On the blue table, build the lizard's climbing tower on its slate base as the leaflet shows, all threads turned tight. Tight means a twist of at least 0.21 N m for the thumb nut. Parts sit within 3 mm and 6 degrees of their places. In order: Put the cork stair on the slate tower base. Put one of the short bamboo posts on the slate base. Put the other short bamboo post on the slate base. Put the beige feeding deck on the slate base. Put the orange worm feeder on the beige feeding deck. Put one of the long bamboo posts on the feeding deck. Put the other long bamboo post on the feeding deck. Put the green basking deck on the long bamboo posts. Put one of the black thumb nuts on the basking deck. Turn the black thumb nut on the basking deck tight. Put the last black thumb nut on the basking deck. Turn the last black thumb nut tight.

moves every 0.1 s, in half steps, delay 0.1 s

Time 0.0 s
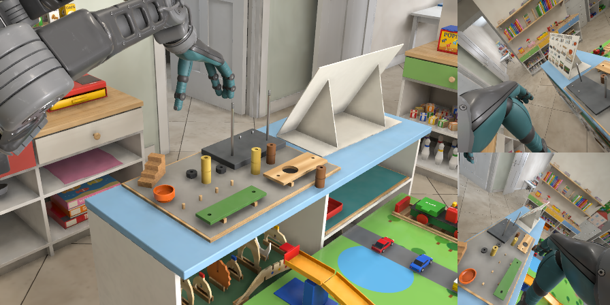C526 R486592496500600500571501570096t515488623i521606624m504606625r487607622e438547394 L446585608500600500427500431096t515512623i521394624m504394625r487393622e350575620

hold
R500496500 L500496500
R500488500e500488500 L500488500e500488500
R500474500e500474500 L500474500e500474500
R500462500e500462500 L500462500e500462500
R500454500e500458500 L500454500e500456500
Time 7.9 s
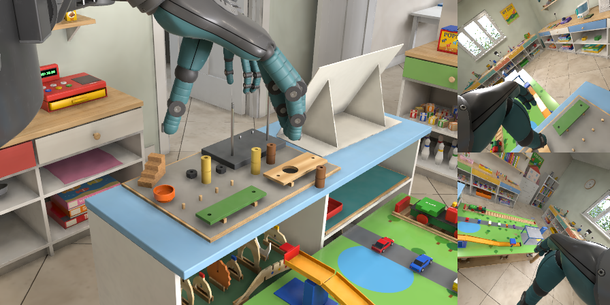C526 R500550366499600500600501507096t515488623i521606624m504606625r487607622e397505318 L508596534500600500445500583061t515491624i524415625m506415625r490460567e415550592

L426568538500540500500
L420568532500540502500
L416568529500540502500
L414568525500540500500
L414568523500538500500
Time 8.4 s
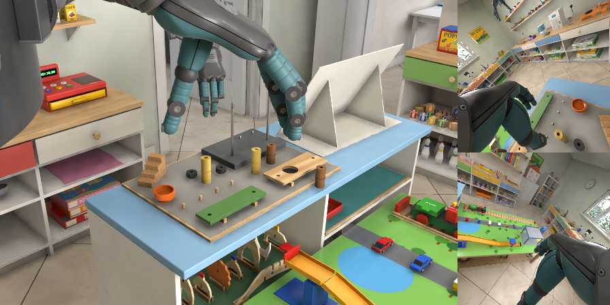C526 R500550366499600500600501507096t515488623i521606624m504606625r487607622e397505318 L486616545500600499481501598061t515491624i524415625m506415625r490460567e403545593

L412568523500538500500
L412566523502540500500
L412566521502540502500
L414568519500538502500
L426570518500534500500
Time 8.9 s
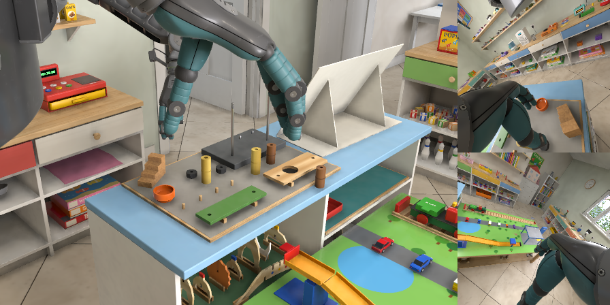C526 R500550366499600500600501507096t515488623i521606624m504606625r487607622e397505318 L463633550500600499516501599061t515491624i524415625m506415625r490460567e397540593

L442564516500526500500
L468538508500514502500
hold
L500500500
hold
L500504498t500498500i500501500m500501500
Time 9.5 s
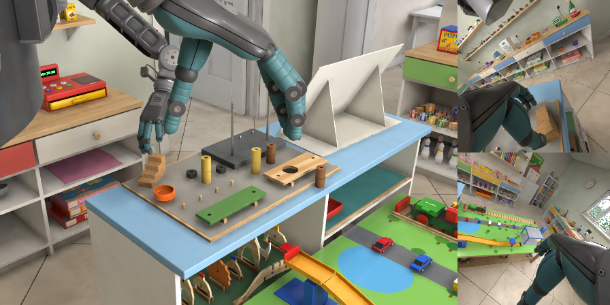C526 R500550366499600500600501507096t515488623i521606624m504606625r487607622e397505318 L453644553499600499531501595061t515491624i524415625m506415625r490460567e397541593

L502522500t500494500i500503500m500503500r500500499
L502540500500500498500t500499500i500501500m500501500
L502546498t500494500i500503500m500503500
L500544498t500502500i500501500m501500500
L500536498i500501500m501500500
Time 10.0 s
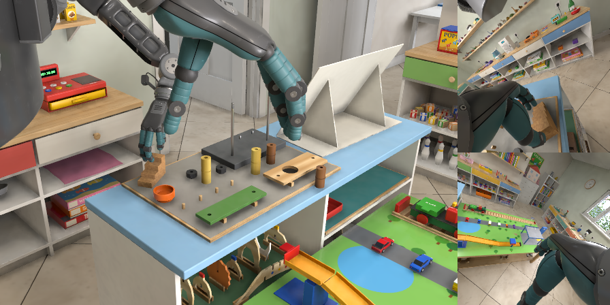C526 R500550366499600500600501507096t515488623i521606624m504606625r487607622e397505318 L453651553500600499531501595056t515488624i524417625m506417625r490460566e400545593

L500528500i500499500m500499500
L500514502502500500500
L500504500
hold
hold
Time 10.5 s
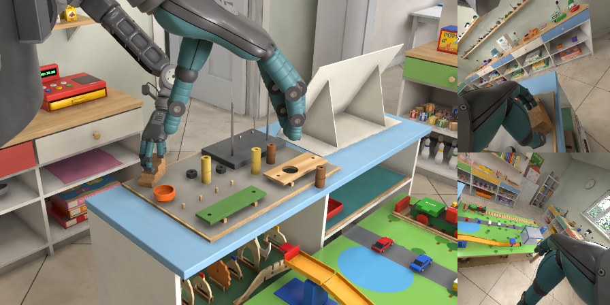C526 R500550366499600500600501507096t515488623i521606624m504606625r487607622e397505318 L453657552500600500531500595057t515489624i524417625m506417625r490460566e402548593

Lt500495500i500505500m500505500
hold
Lt500495500i500505500m500505500
Lt500496500i500505500m500505500
Lt500496500i500505500m500505500
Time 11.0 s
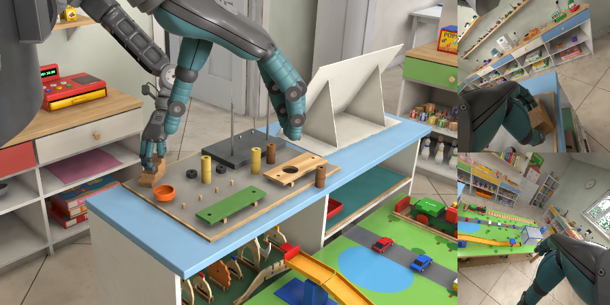C526 R500550366499600500600501507096t515488623i521606624m504606625r487607622e397505318 L453657552500600500531500595047t515484624i524422625m506422625r490460566e402548593

Lt500496500i500505500m500505500
Lt500501500i500501500m500502500
Lt501486498i499506499m500506498r500500499
Lt502473493i499512497m500512496r500500497
Lt503463488i498517495m499516494
L500494500t503466489i498517496r500500497
L500468500t503465489i498519496m499518494r500500497
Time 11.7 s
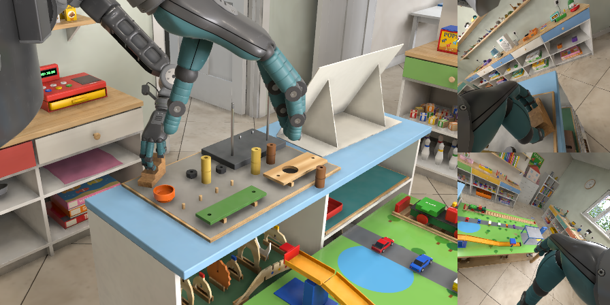C526 R500550366499600500600501507096t515488623i521606624m504606625r487607622e397505318 L453657552500600500531500595039t515481624i524426625m507426625r490460563e402548593

L502442500
L500426502i499520495r500500497e464466500
L500422500e460466496
L502412500t503465488i498519495r500499497e460462494
L504402500500498500500
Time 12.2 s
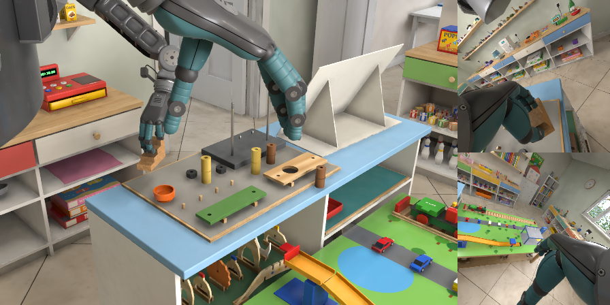C526 R500550366499600500600501507096t515488623i521606624m504606625r487607622e397505318 L453642552501600500531500595039t515481624i524427625m506427625r490459559e395541593

L512396500500490500500
L524402500500480500500r500499499
L538428502498470502500
L548456502498464502500
L552476502500460500500r499499499
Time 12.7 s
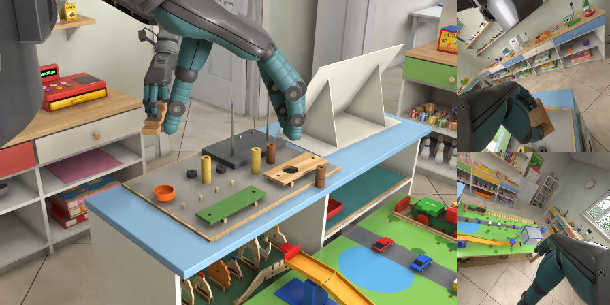C526 R500550366499600500600501507096t515488623i521606624m504606625r487607622e397505318 L458618553500600500519500598039t515480624i524427625m506427625r490458557e387533591

L552484502500460498500
L552490504500460500500
L552490504500460500500
L552492502500460500500
L550492502500460498500
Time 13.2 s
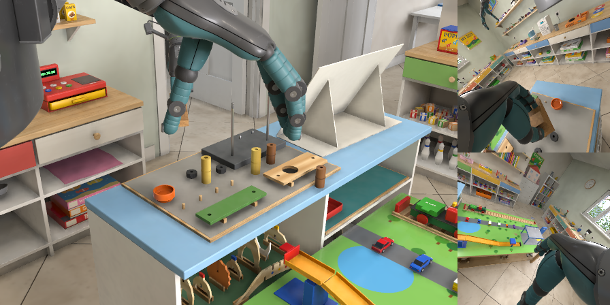C526 R500550366499600500600501507096t515488623i521606624m504606625r487607622e397505318 L471613553499600500482500598039t515480624i524427625m506427625r489457556e389534591

L550490504500460498500
L550490504500460498500
L548490506500460500500
L546490510500460500500
L542490514500460498500
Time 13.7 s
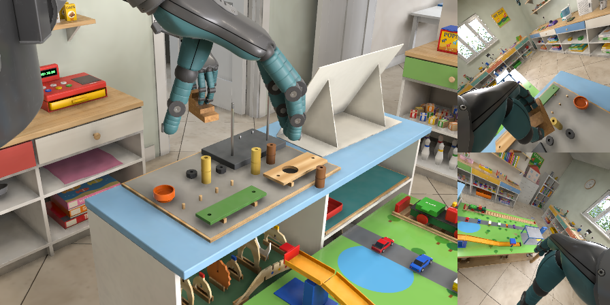C526 R500550366499600500600501507096t515488623i521606624m504606625r487607622e397505318 L485611554499600500448500586039t515480624i524427625m506427625r489457556e391535592

L540490516502462498500
L538492518502462500500
L536490520500460500500
L534490522500460498500
L530490526500460498500
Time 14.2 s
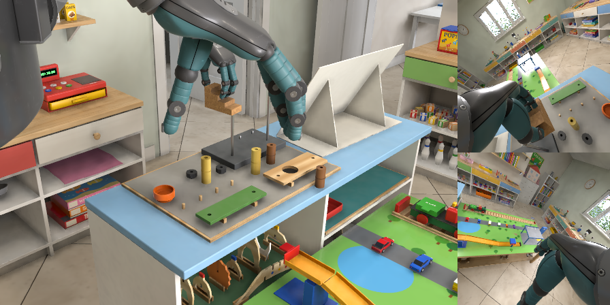C526 R500550366499600500600501507096t515488623i521606624m504606625r487607622e397505318 L494609558499600500424499565039t515480624i524427625m506427625r489457556e393536592

L528490528500460500500
L528490532500460500500
L526492534500460500500
L522490536500460500500
L520490538500460500500
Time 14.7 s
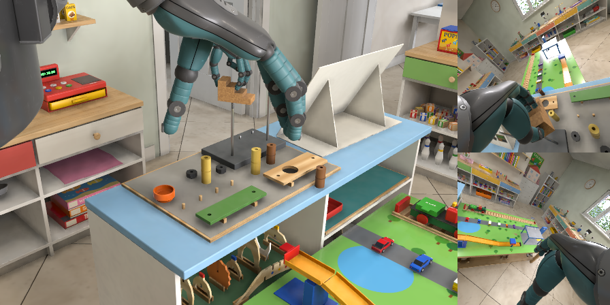C526 R500550366499600500600501507096t515488623i521606624m504606625r487607622e397505318 L502606565499600500406499533039t515480624i524427625m506427625r489457556e395536592

L518490540502460498500
L516490544502460500500
L514490548500460500500
L512492550500460500500
L510494550500460500500
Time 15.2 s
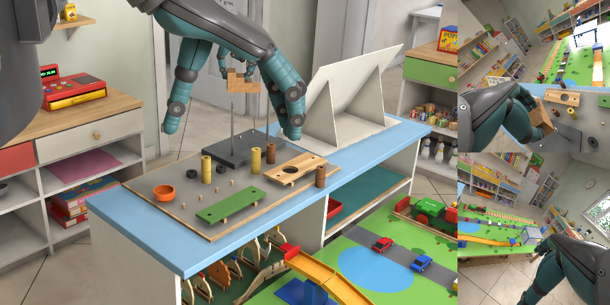C526 R500550366499600500600501507096t515488623i521606624m504606625r487607622e397505318 L507604576499600500400499497039t515480624i524427625m506427625r489457556e396536593

L510496550500460500500
L512500550502460500500
L512506550502460500500
L510512550500460500500
L510526550500460500500
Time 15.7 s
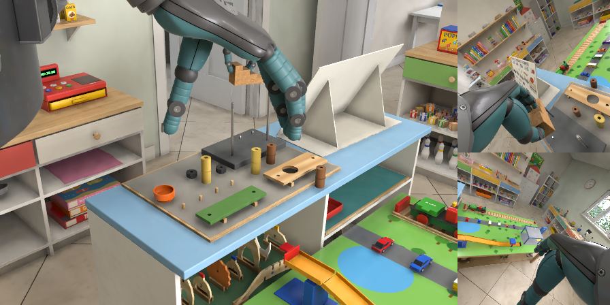C526 R500550366499600500600501507096t515488623i521606624m504606625r487607622e397505318 L510603591499600499409499458039t515480624i524427625m506427625r489457556e399539593

L510542548502462500500
L508568538502468500500
L506590530502476500500
L502602516500488500500
L500606504500496498500
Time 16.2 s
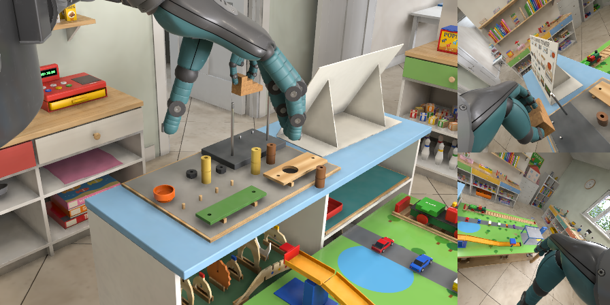C526 R500550366499600500600501507096t515488623i521606624m504606625r487607622e397505318 L513617602499600499427499432039t515480624i524427625m506427625r489457556e406547593

L500606500
L498600500
L500572500
L500542500
L500516500
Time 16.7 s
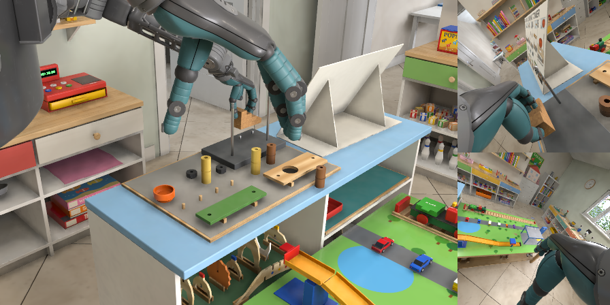C526 R500550366499600500600501507096t515488623i521606624m504606625r487607622e397505318 L513641602500600499428499431039t515480624i524427625m506427625r489457556e411557592

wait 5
L500498502
hold
hold
hold
L500508500502500500500
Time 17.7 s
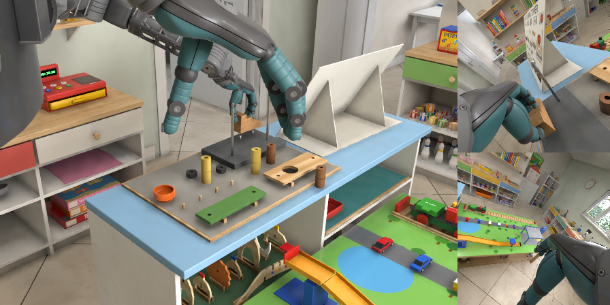C526 R500550366499600500600501507096t515488623i521606624m504606625r487607622e397505318 L513645602500600499428499431039t515480624i524427625m506427625r489457556e411558592

L500518500504500498500
L500524500
L500526500502502498500
L500526500
L498524500e508506498
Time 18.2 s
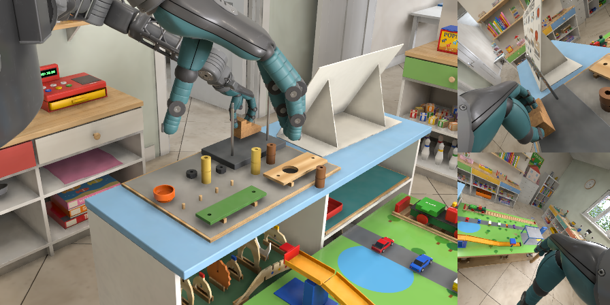C526 R500550366499600500600501507096t515488623i521606624m504606625r487607622e397505318 L513650603501600501427502431039t515480624i524427625m506427625r489457556e412560591

L498514500e508498500
Le504500500
L500504500
hold
Lt502473493i499514497m500513497
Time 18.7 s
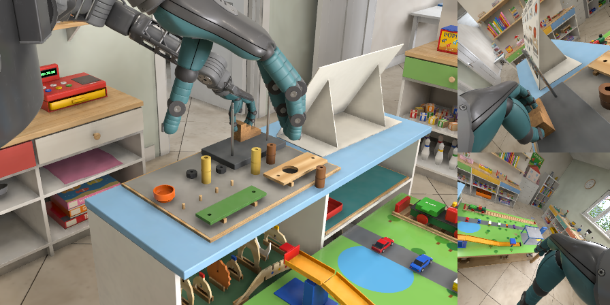C526 R500550366499600500600501507096t515488623i521606624m504606625r487607622e397505318 L513652603502600501427502431039t515481624i524427625m506427625r489457556e413561591

Lt500490498i500505499m500504499
Lt500501500i500499500m500499500
Lt500503500i500497500m500497500
Lt500504500i500495500m500495500
Lt500510500i500489500m500489500r500502504
Lt500507500i500492500m500492500r500501505
Lt500504500i500496500m500496500r501501505
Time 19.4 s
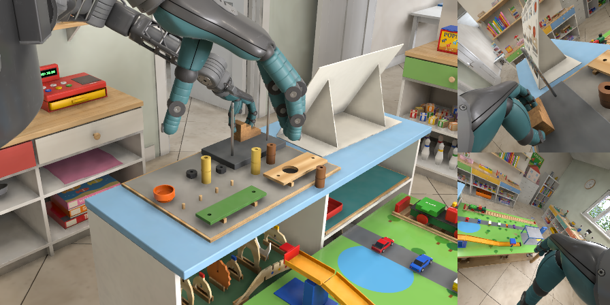C526 R500550366499600500600501507096t515488623i521606624m504606625r487607622e397506318 L513652603501600501427502431047t515485624i524423625m506423625r489457556e413561591

L502494500500498500500t500499500r501501506
L502472494500494498500m500501500
L504450488498486496500r500501504
L508454480494476494500
L512472472492468492500
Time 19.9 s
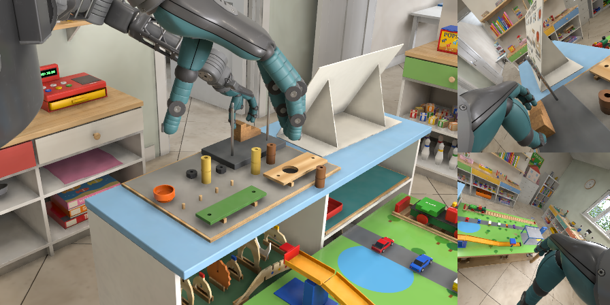C526 R500550366499600500600501507096t515488623i521606624m504606625r487607622e397505318 L513647601503600501431503428058t515490624i524417626m506417625r490460565e412559592

L514484464492464490500
L514484466492462490500
L514482468494462490500
L514484466494462488500
L514486464494464488500
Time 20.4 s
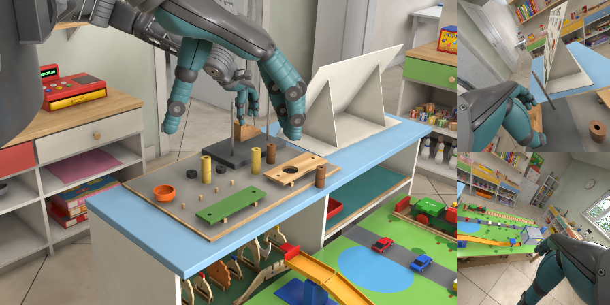C526 R500550366499600500600501507096t515488623i521606624m504606625r487607622e397505318 L517641593512599496458502409058t515489624i524417626m506417625r490460566e416562591

L514484466496464488500
L514484466498462488500
L512484464498462488500
L514484464498464488500e532520486
L514484466498464488500
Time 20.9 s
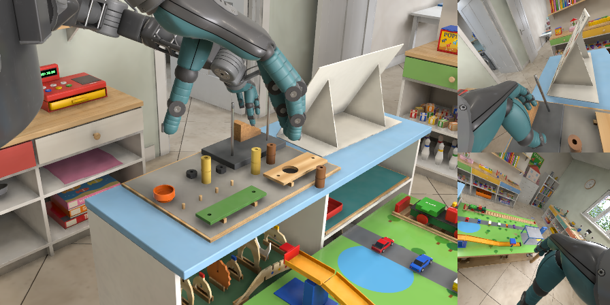C526 R500550366499600500600501507096t515488623i521606624m504606625r487607622e397505318 L521637584524597499491501400058t515489624i524417626m506417625r490460566e422569588

L514484466500462488500
L512486464502462488500
L514488462502464486500
L516490464502464486500
L514502464504462488500
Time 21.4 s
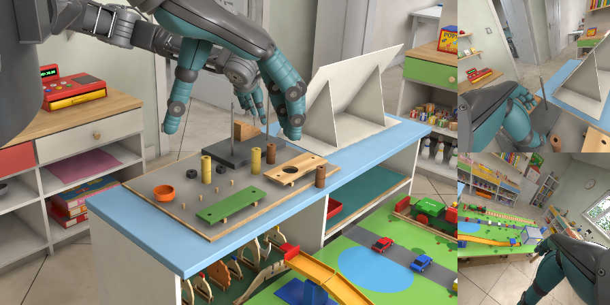C526 R500550366499600500600501507096t515488623i521606624m504606625r487607622e397505318 L524633576533594508521500402058t515489624i524417626m506417625r490460566e431576582

L512518466504464490500
L508554476504476494500
L504580490502488496500e518532470
L500562496
L500522498
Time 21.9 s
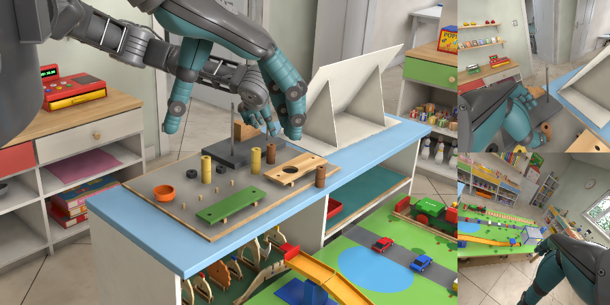C526 R500550366499600500600501507096t515488623i521606624m504606625r487607622e397505318 L527642569538590520548500412058t515489624i524417626m506417625r490460566e440585573

L500500500500500500500
hold
L502504502t500495500i500506500m500505500
L512526508i500510500
L522548512502500500500t500495500i500505500m500505500
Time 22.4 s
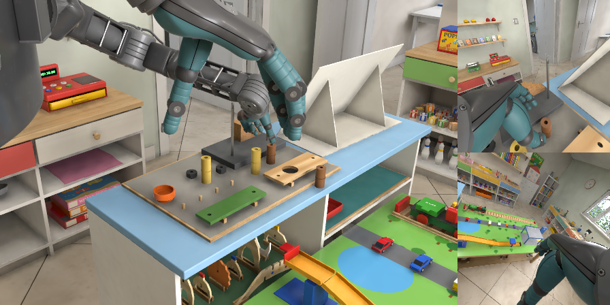C526 R500550366499600500600501507096t515488623i521606624m504606625r487607622e397505318 L527645569538590520548500412056t515489624i524418626m506418625r490460566e440586572

L524552512t500496500i500505500m500505500
L520542510t500496500m500505500
L510524508t500496500
Lt500498500i499502500m500501500
Lt500493499i499504499m500503499r500500499
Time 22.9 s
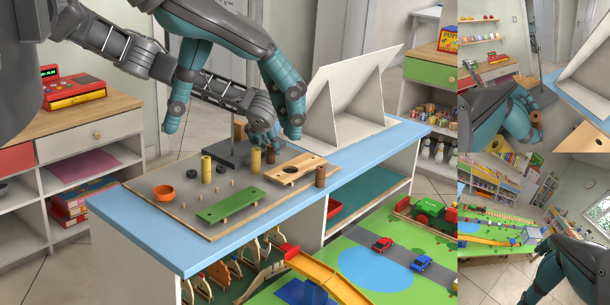C526 R500550366499600500600501507096t515488623i521606624m504606625r487607622e397505318 L532655571538590521548500413042t515482624i524426626m506425625r490460566e444590567

L500500500t500499500i499500500m500501500r500500501
Lt500496500i500505500m500505500
Lt500497500r500500501
Lt500496500i501505500m500505500
Lt500496500i500505500m500505500
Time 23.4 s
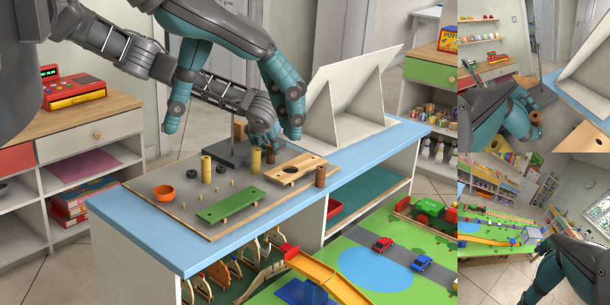C526 R500550366499600500600501507096t515488623i521606624m504606625r487607622e397505318 L532655571538590521548500412031t515477624i523431625m506430625r490460567e444590567

Lt500496500i500505500m500505500
Lt500496500i500505500m500505500
Lt500496500i500505500m500505500
Lt500501500i500501500m500505500
Lt500496499i499503499m500501499r500500499
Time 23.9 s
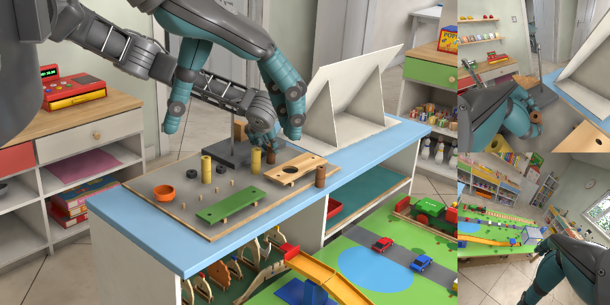C526 R500550366499600500600501507096t515488623i521606624m504606625r487607622e397505318 L532655571538590521548500412021t515473625i524437626m506437626r490460567e444590567

Lt501490497i499505498m500502498r500500497
Lt501485496i499506498m500503498
Lt501487497m500504498r500500497
L500494500i499507498m500505498r500500497
L500462502500502500500t501488497r500500497
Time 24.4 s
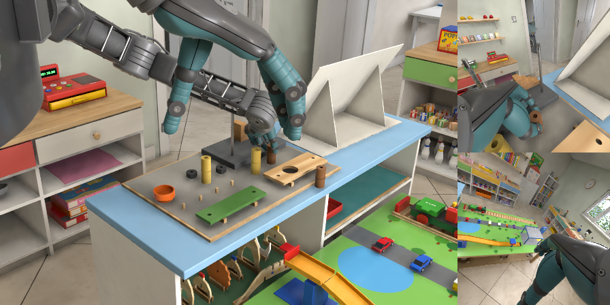C526 R500550366499600500600501507096t515488623i521606624m504606625r487607622e397505318 L532655571538590521548500412019t515471624i524438626m507438625r490460563e444590567

L500426506500504500500i499508498r500500497e492468530
L500406522500516500500t502487496m499506498r500500497
L500408536498528502500t502486496
L498414546498534504500r500499497
L500418550498538504500
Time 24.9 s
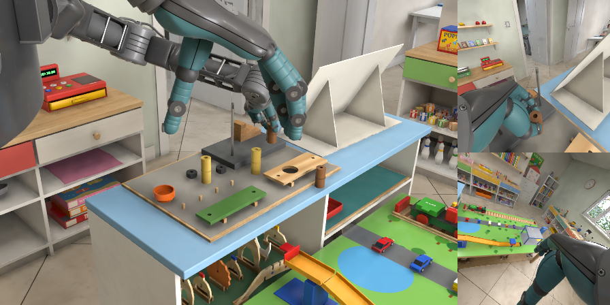C526 R500550366499600500600501507096t515488623i521606624m504606625r487607622e397506318 L532638575540590517538500408018t515471624i524438626m506438625r490460559e439582576

L500418550500540504500
L498418550500540504500i498509497r500499499
L500420550500538502500
L500420552500538502500
L500418550500540502500
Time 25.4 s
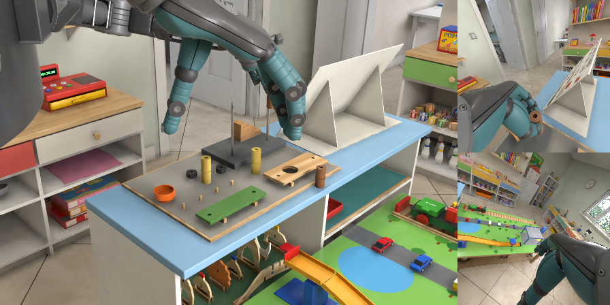C526 R500550366499600500600501507096t515488623i521606624m504606625r487607622e397506318 L532619586540592504507501400018t515471624i524438626m506438625r490458556e426567587

L498424548500538504500
L500458540500532502500
L500496530500524502500
L498522516
L500526506500504500500
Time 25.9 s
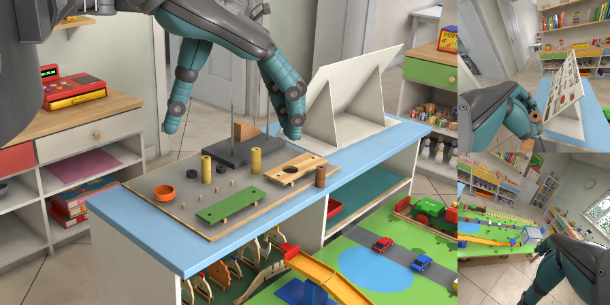C526 R500550366499600500600501507096t515488623i521606624m504606625r487607622e397506318 L532603598537593491474501404018t515471624i523438626m506438625r490458556e416556592

L500518500
L500508500
hold
hold
L498512500500500498500
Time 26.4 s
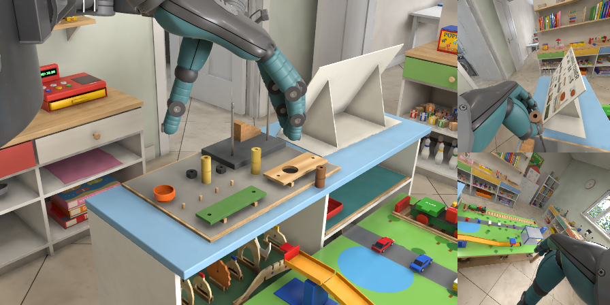C526 R500550366499600500600501507096t515488623i521606624m504606625r487607622e397505318 L532607599537593490472501404018t515471624i523438626m506438625r490458556e416557592

L498522502498500496500
L498530502498500496500
L500530502
L500532500
L500528500
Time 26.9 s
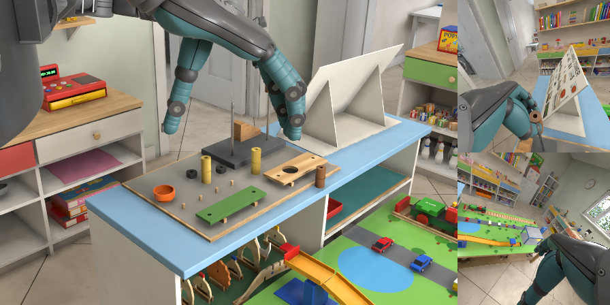C526 R500550366499600500600501507096t515488623i521606624m504606625r487607622e397505318 L532612599539592489472501404018t515471624i523438626m506438625r490458556e415557592

L500518500
hold
hold
L500500500
L500506500
L500532500e506506498
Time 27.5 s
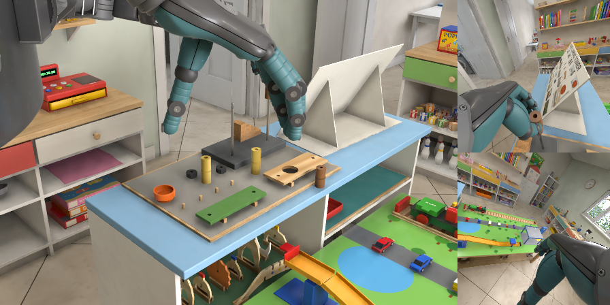C526 R500550366499600500600501507096t515488623i521606624m504606625r487607622e397505318 L532616599539592489472501404018t515471624i523438626m506438625r490458556e416558591

L500562500e510514496
L500578500
L498582500502500498500
L498582500
L498580500
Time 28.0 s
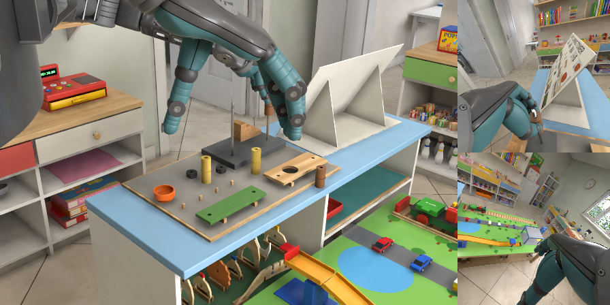C526 R500550366499600500600501507096t515488623i521606624m504606625r487607622e397505318 L532632600539592490472501404018t515471624i523438626m506438625r490458556e418563590

L500572500
L500564500
L500548500
L498532502
L500514502
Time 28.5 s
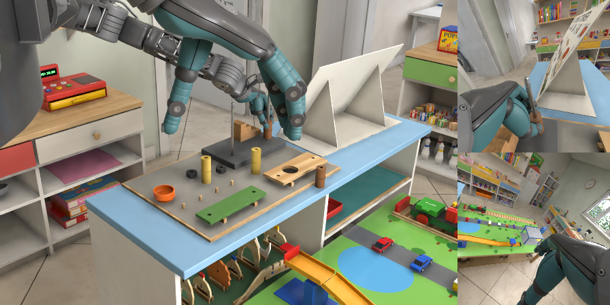C526 R500550366499600500600501507096t515488623i521606624m504606625r487607622e397505318 L532649599539591490472501404018t515471624i523438626m506438625r490458556e421571587

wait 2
Lt501490498i499507498m500503499r500499500
Lt500497499i500502499m500501499
Lt500501500i500499500m500499500r500501500
Lt500503500i500497500m500496500r500501500
Lt500504500i500495500m500494500
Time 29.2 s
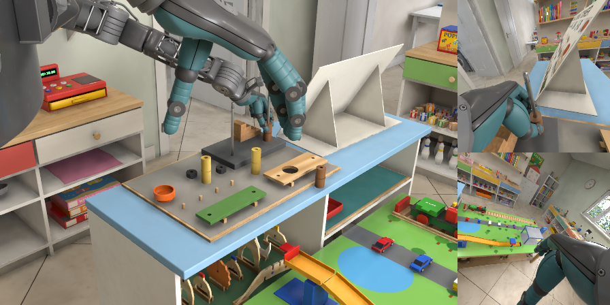C526 R500550366499600500600501507096t515488623i521606624m504606625r487607622e397505318 L532651600540591490472502404020t515473624i524437625m506438624r490457556e421572587

Lt500512500i500486500m500487501r500501504
Lt500508500i500489500r500501505
Lt500505500i500493500r500502506
Lr500501506
hold
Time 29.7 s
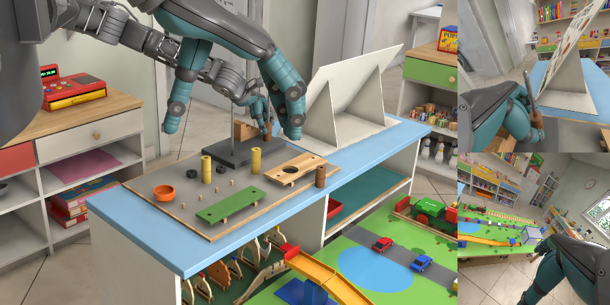C526 R500550366499600500600501507096t515488623i521606624m504606625r487607622e397505318 L532651600539591490472502404043t515482624i524424626m506425625r490459561e421572587

L498496500
L488474502r500500501
L478450506
L474436508
L474432506
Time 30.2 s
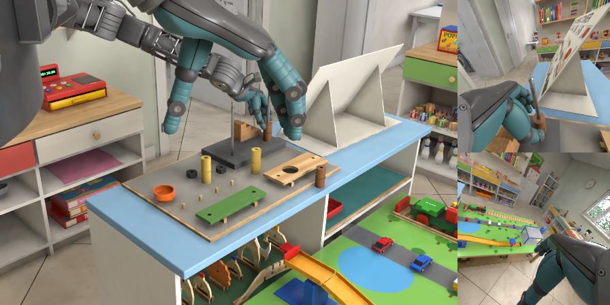C526 R500550366499600500600501507096t515488623i521606624m504606625r487607622e397505318 L529646600540591490472502404043t515482624i524424626m506425625r490460565e419568589

L478424504
L484412504
L492400502
L500396496
L516408476498506500500
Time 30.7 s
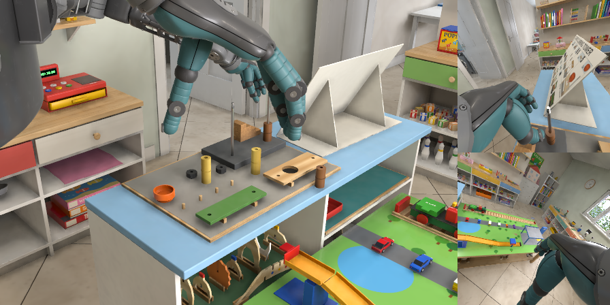C526 R500550366499600500600501507096t515488623i521606624m504606625r487607622e397505318 L524624601539591490472502404043t515482624i524424626m506424625r490460565e411555592

L532434452498514500500
L544484432498520500500
L552530422498522498500e542540490
L551556418498522498500
L552558420500522498500
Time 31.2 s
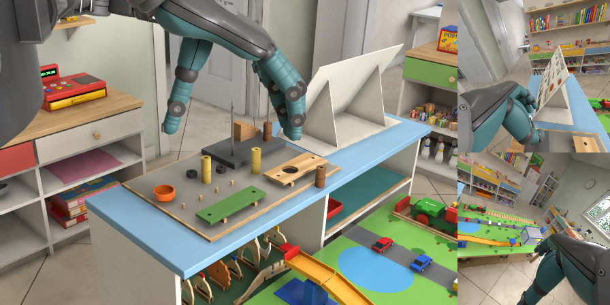C526 R500550366499600500600501507096t515488623i521606624m504606625r487607622e397505318 L531612591538591485462501407043t515482624i524424626m506424625r490460565e415557592

L552560422500522498500
L552560420498522498500
L552560420498522500500
L552558420498522500500
L552558420498522498500e552540464
